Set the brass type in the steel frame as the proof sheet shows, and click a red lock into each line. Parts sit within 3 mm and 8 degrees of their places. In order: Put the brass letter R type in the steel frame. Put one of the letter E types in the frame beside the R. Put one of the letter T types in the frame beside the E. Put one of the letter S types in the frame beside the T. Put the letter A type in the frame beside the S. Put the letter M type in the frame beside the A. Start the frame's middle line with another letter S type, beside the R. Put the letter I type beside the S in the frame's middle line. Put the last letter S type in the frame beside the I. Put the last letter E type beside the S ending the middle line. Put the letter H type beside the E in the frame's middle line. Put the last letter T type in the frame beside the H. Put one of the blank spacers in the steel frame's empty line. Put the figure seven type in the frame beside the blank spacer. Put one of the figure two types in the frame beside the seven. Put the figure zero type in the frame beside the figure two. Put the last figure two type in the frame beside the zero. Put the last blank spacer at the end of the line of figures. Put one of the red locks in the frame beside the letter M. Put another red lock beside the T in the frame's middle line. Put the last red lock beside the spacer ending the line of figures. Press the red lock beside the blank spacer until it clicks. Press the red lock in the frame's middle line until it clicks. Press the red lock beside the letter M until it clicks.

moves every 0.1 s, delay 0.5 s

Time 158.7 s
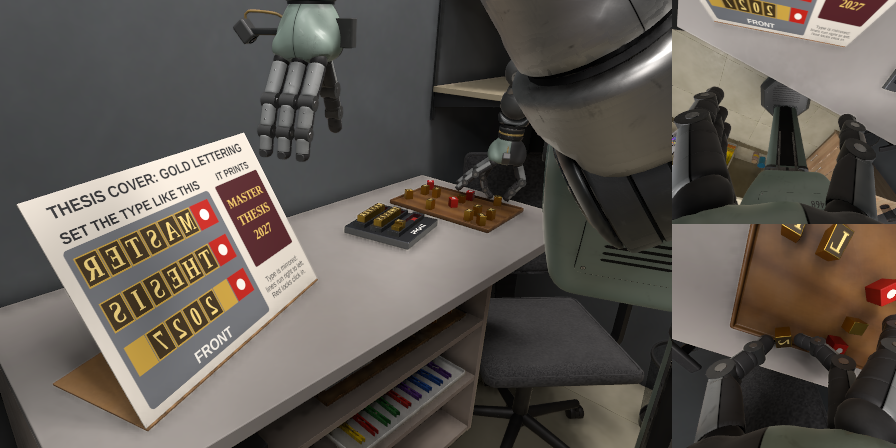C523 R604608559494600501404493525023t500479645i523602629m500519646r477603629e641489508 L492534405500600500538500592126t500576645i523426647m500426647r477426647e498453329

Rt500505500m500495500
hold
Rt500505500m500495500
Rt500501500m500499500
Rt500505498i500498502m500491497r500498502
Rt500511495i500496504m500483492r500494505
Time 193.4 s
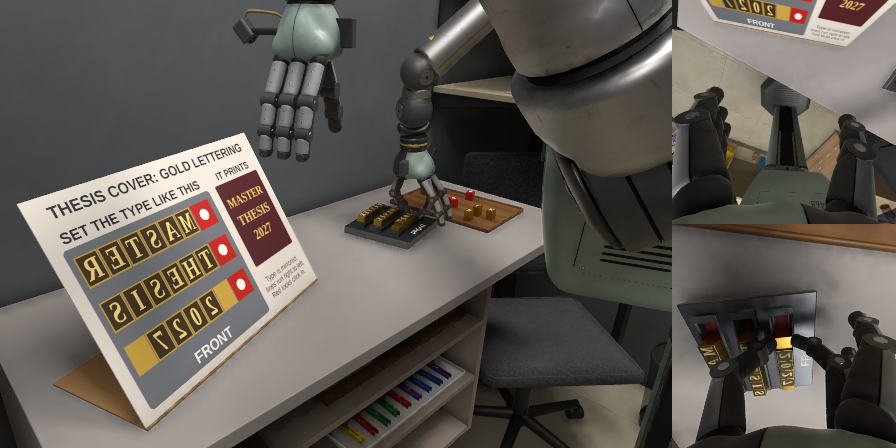C523 R543605520506600500584495446014t500483644i523578645m500514646r477578645e593480517 L492534405500600500538500592126t500576645i523426647m500426647r477426647e498453329

Rt500497500i500502499m500502500r500502499
Rm500503500
Rm500502500
Rt500498499m500501500
R500496499
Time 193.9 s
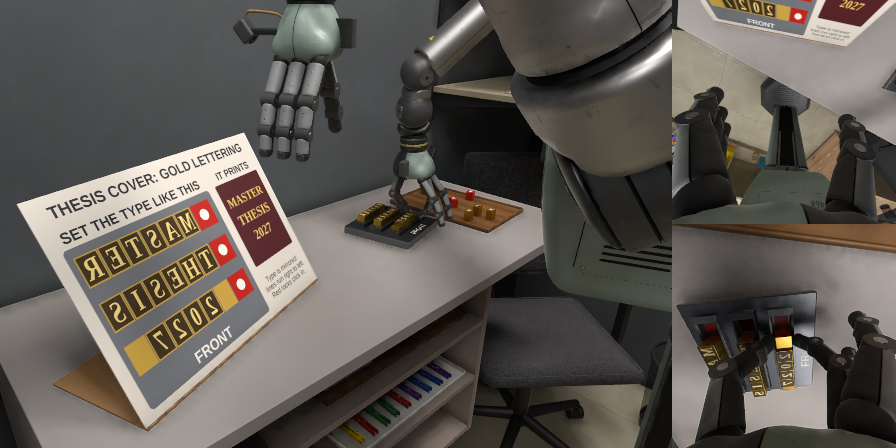C523 R543605520506600500584495446018t500481645i523578645m500517646r477578645e593480517 L492534405500600500538500592126t500576645i523426647m500426647r477426647e498453329

R500490499
R502486500t500499500
R505485503t500500501i500510495m500501501r500511494
R511487510499499499500t500500501i500513493r500514492
R521491522499498498500i500517490r500514492
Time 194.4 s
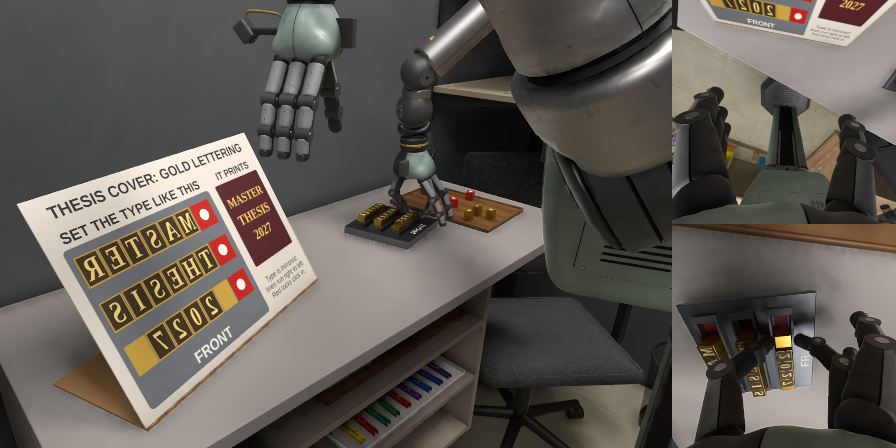C523 R543604520506600500584495446022t500479644i523579644m500519646r477580644e593479516 L492534405500600500538500592126t500576645i523426647m500426647r477426647e498453329

R530495532498496498500i500512492m500501500r500512491e514496497
R536497539498496498500i500510493r500509492
R537498541498496497500i500507495r500507494
R538498540498496497500
R538499539499496497500
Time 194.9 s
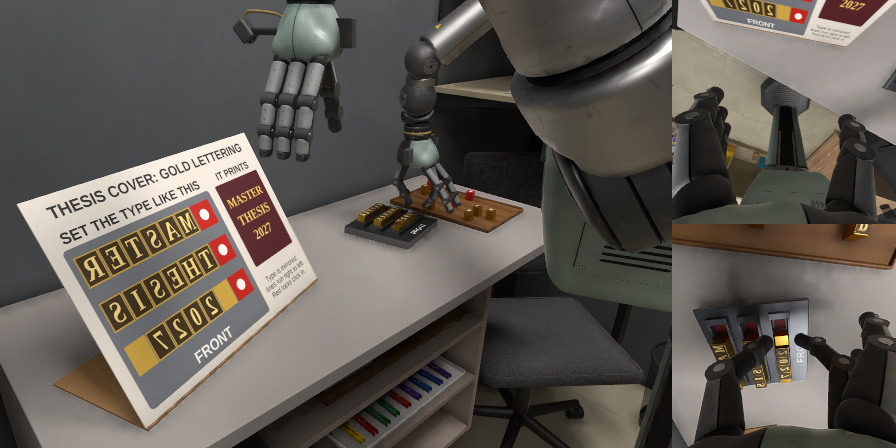C523 R548598525507600499585494447024t500478644i523591638m500520647r477592637e599476515 L492534405500600500538500592126t500576645i523426647m500426647r477426647e498453329

R538500540499495497500i500502498
R536502539498495497500
R536505538498496497500
R532507534499497497500
R525508526500497497500
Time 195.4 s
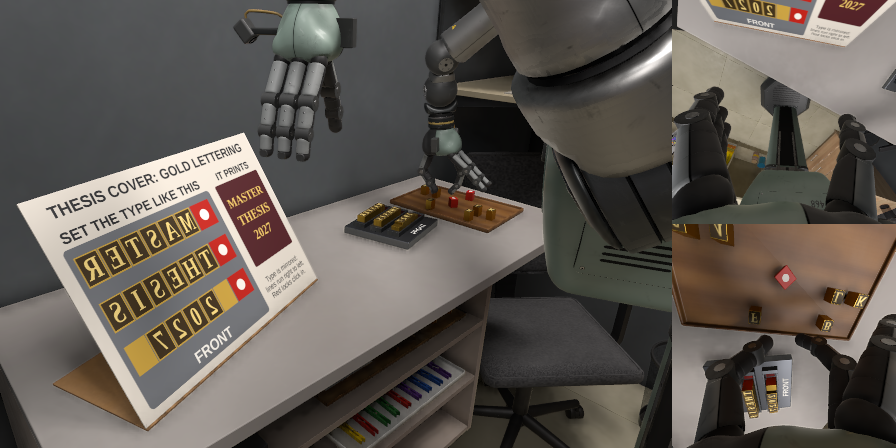C523 R568598547511599495588488454025t500478645i523601631m500521647r477602629e605476514 L492534405500600500538500592126t500576645i523426647m500426647r477426647e498453329

R517506516
R509503507
R504501502
hold
hold
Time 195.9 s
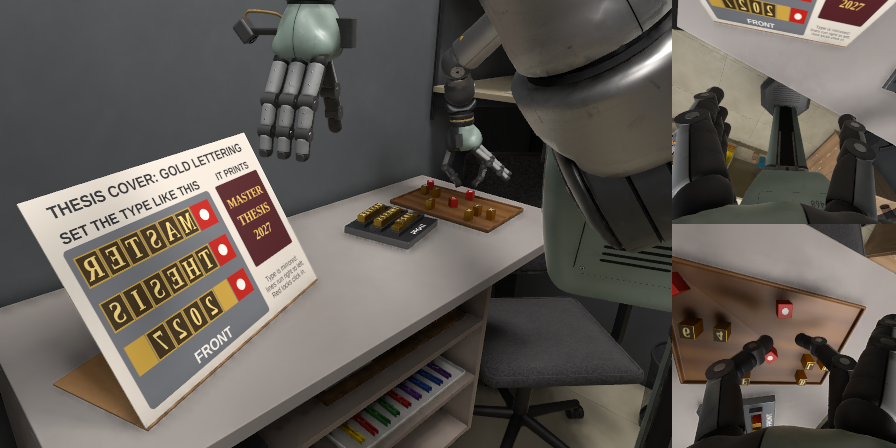C523 R586601567517598493591482462025t500478645i523601631m500521647r477602629e602482517 L492534406500600500538500592126t500576645i523426647m500426647r477426647e498453329

hold
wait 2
R500501498500499500500
R499505498
R500509499
R501510499
